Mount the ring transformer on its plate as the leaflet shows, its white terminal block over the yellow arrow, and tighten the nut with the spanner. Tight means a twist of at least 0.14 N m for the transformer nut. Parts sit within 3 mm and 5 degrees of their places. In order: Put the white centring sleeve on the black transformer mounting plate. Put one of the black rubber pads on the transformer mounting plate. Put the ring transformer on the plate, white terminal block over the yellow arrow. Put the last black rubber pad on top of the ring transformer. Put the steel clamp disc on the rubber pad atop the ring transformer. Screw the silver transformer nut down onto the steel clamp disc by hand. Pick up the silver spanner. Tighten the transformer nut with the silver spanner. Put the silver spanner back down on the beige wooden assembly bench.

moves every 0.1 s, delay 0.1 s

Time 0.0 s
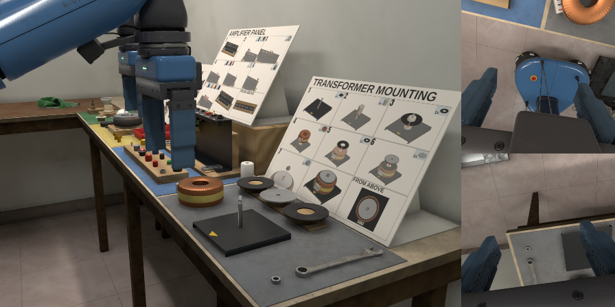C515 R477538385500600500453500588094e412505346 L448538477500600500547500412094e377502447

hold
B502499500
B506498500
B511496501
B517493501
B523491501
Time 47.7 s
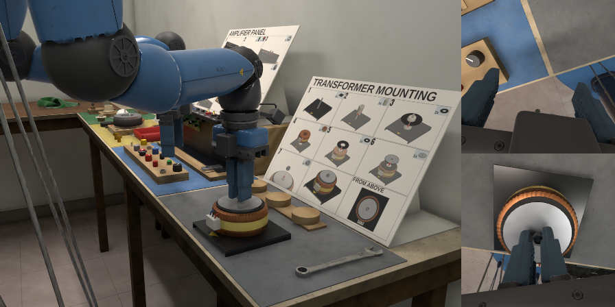C515 R502571430500600500574500432013e462504362 L464563488500600500491500400090e399505442

hold
R500501500500513500500
R500501500500527500500
R500501500501540500500
R500501500501550500500
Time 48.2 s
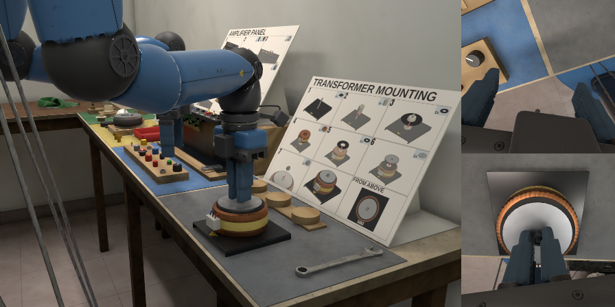C515 R502571430500600500559500419013e462504362 L464563488500600500491500400090e399505442

R500501500500553500500
R500501500500553500500
R500501500500554500500
R500501499500554500500
R500501499500554500500
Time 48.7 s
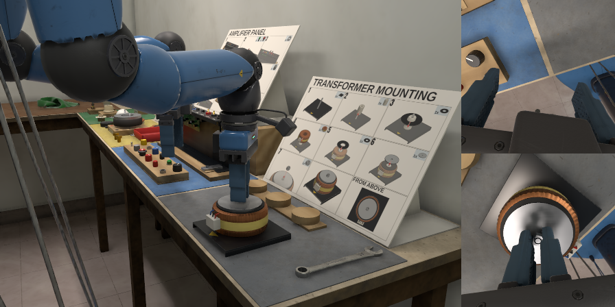C515 R502571431500600500464500407013e462504362 L464563488500600500491500400090e399505442

R500501499500554500500
R500501499500554500500
R500501499500554501500
R500501499500554501500
R500501499499554500500
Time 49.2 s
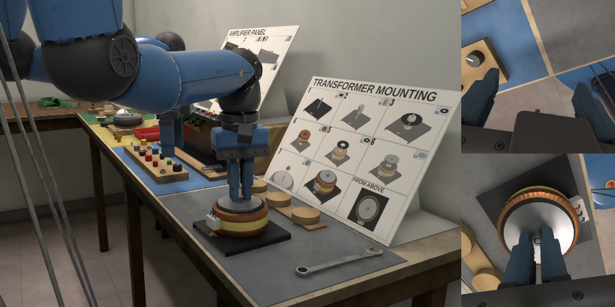C515 R502571431500600500401500484013e462504362 L464563488500600500491500400090e399505442

R499501499499553500500
R499501499500553500500
R499500499500554500500
R499500499500554501500
R499500499500553501500
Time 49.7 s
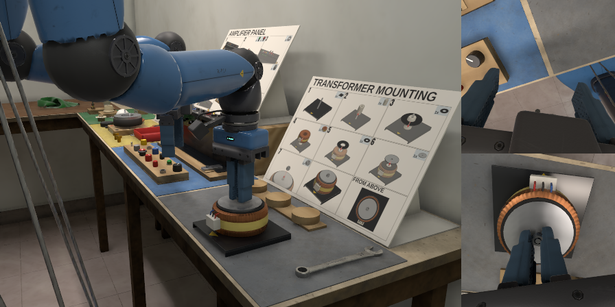C515 R503571431500600500444500583013e462504362 L465563488500600500491500400090e399505442

R499500499500554500500
R499500499500554500500
R499500499500553500500
R499500500500553500500
R499500500500554500500
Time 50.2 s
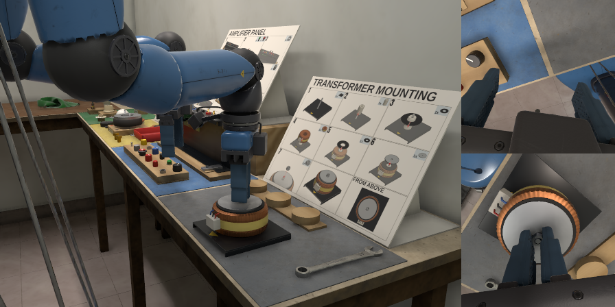C515 R503571431500600500533500594013e462504362 L465563488500600500491500400090e399505442

R499500500500554500500
R499500500501553500500
R499500500501553500500
R499500500500552500500
R499500500500544500500
